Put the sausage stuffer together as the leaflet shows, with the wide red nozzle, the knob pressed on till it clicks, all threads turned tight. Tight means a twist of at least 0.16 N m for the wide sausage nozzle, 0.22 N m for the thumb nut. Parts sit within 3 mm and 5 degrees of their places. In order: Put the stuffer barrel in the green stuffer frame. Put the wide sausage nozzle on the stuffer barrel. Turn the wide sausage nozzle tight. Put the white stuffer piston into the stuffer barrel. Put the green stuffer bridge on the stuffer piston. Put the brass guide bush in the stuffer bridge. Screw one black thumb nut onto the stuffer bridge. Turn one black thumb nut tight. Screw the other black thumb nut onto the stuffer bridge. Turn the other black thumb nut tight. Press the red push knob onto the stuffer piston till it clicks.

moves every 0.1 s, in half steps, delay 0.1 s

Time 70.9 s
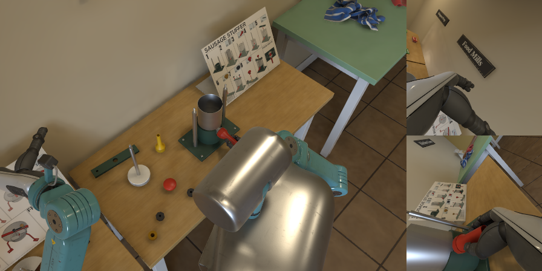C555 R527795450430500571555564554019t516530624i524565625m507564625e611756387 L406642345472511595594486530096t515512623i521394624m504394625e429699280

R500502500425500574500
R500502500430500568500
R500502500440500558500
R500502500463500534500
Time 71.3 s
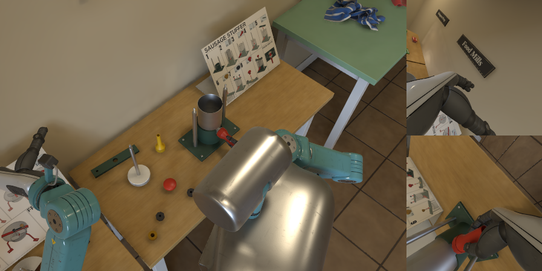C555 R527795450430500571510599511019t516530624i525564625m507564625e619743393 L406642345472511595594486530096t515512623i521394624m504394625e429699280

hold
hold
hold
R502504500503500496500t500509498i499497499m500496499
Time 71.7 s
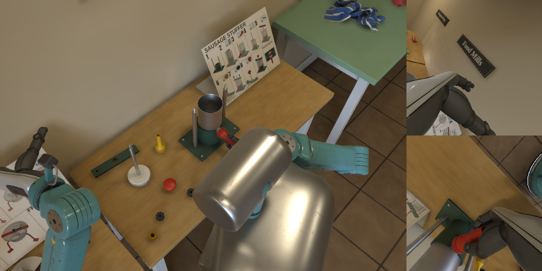C555 R527795450430500571500600500019t515530624i525564625m507564625e619741394 L406642345472511595594486530096t515512623i521394624m504394625e429699280

R502504500510500490500t500499500i500499500m500499500
R502504500528500471500i500501500m500501500
R500504500548500450500t500499500i500502500m500502500
R500502502565500437500t499499500i500503500m500503500
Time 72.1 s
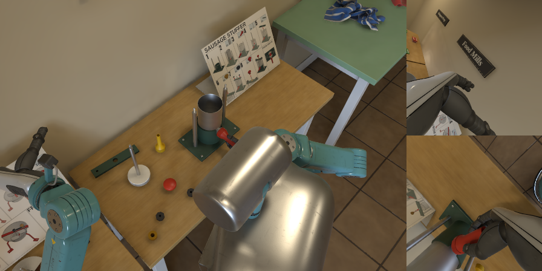C555 R527796450429500571519597518023t516527625i525565625m507565626e617746392 L406642345472511595594486530096t515512623i521394624m504394625e429699280

R500502502575500426500t499499500i500503500m500503500
R500500500577500423500t499498499m500503500
R498500500578500421500e453556481
R498500500578500421500t499499499
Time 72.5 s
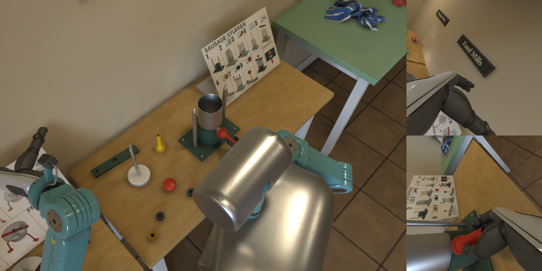C555 R527796450429501571560553560029t516524624i525568625m507568626e608759386 L406642345472511595594486530096t515512623i521394624m504394625e429699280

R498500500579500423500m500501500
R500500498579500425500e466534510
R500500498577500427500i499501500
R498500500570500432500
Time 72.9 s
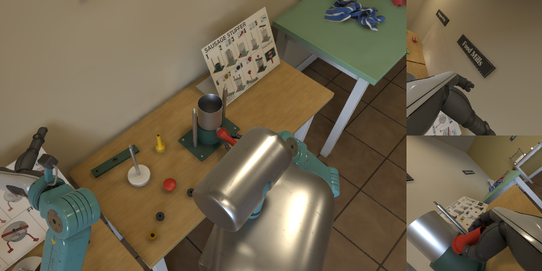C555 R527796450430500571569477568030t515524624i524568625m507569626e601766387 L406642345472511595594486530096t515512623i521394624m504394625e429699280

R498500500558500442500
R500500500535500466500t500500501
hold
hold
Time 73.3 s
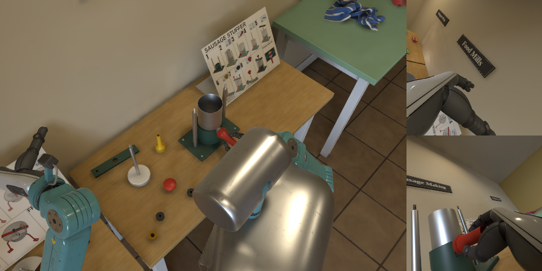C555 R527796450430500571558441557030t515524624i524569625m507569626e599768390 L406642346472511595594486530096t515512623i521394624m504394625e429699280

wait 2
R500500500t500506500i500496501m500494500
R500500500498500502500
R500500500495500505500t500506500i500495500m500494500
R500500500490500510500t500503499m500498499
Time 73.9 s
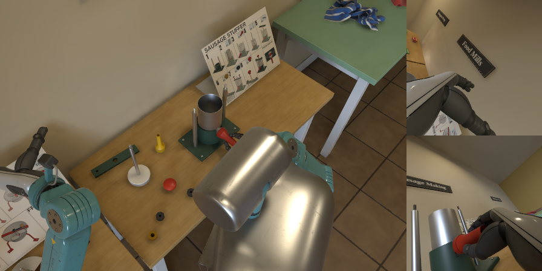C555 R527796450430500571558443558023t515528625i524566626m507565626e599768390 L406642346472511595594486530096t515512623i521394624m504394625e429699280

R500500500472500527500t501509497i499495498m499495497e507494495
R500500500453500546500t502515495i499492497m499492496
R500500500438500562500i499493498m499493497
R500500500428500572500t502512497i499494499m500494498
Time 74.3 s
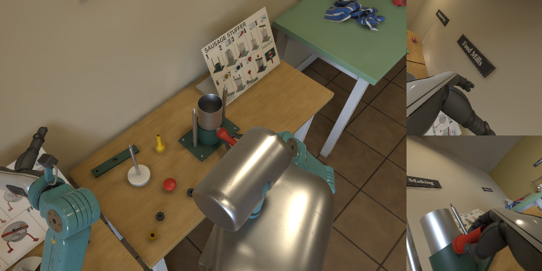C555 R527796450430500571568474568020t515530624i524565625m506564625e601766387 L406642346472511595594486530096t515512623i521394624m504394625e429699280

R500500500425500575500t502513496i499494498e532472490
R500500500423500575500t502515496i499492498m500493498
R500502500423500575500t502516495m500492497
R500502500423500575500e543448520
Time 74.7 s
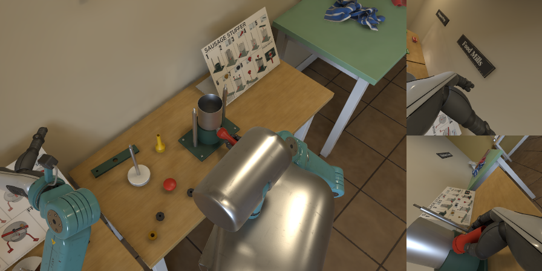C555 R527796450429500571562548562019t515530624i524564625m507564625e608759386 L406642345472511595594486530096t515512623i521394624m504394625e429699280

R500502500423500575500m499493497
R500502500425500575500
R500502500430502568500
R500502500441500556500
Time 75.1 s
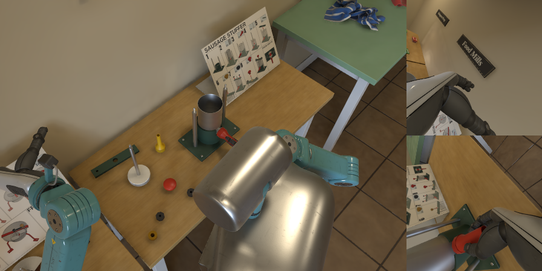C555 R527795450430499571521595521019t515529624i524564625m506563625e617746392 L406642346472511595594486530096t515512623i521394624m504394625e429699280

R500502500463500534500
hold
hold
hold
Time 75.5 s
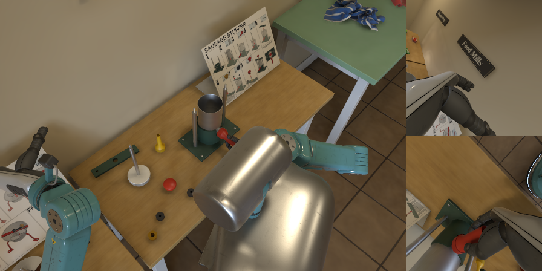C555 R527795450430500571500600500019t515530624i524564625m506563625e619741394 L406642345472511595594486530096t515512623i521394624m504394625e429699280

R500504500503500496500t502508498i499496499m500497499
R500504500510500490500t500499500i500499500m500499500
R502504500528500471500i500501500m500501500
R502502500548500450500t500499500i500502500m500502500
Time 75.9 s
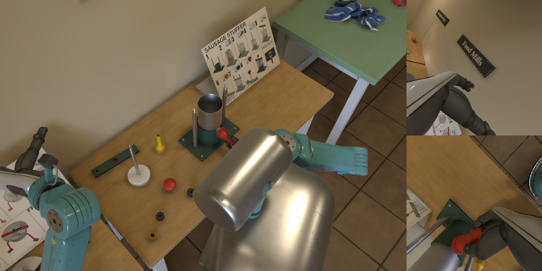C555 R527796450430500571509599508022t515527624i525564625m506563625e618744393 L406642345472511595594486530096t515512623i521394624m504394625e429699280

R500502500565500435500t499499500i500503500m500503500
R500502502575500426500t499499500i500504500m500503500
R498500500577500423500t499499499m500503500
R498500500577500423500t499499499
